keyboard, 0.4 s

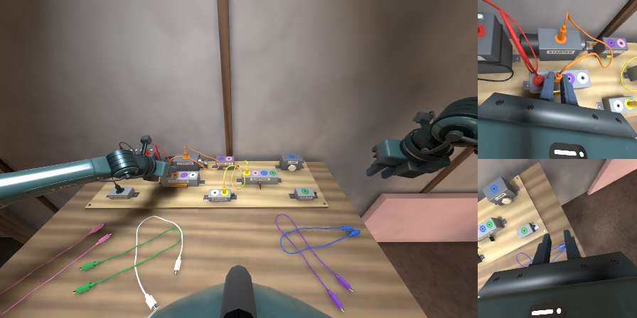R 383 299 321, 11 91 41, 97 0 -26, 26. L -262 412 462, 19 70 69, 97 -1 -26, 13. Base. Head 0 38. Camera 513, 0 62 79, 100 0 0

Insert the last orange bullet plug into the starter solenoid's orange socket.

L> f4 w3 k1 j1 x13
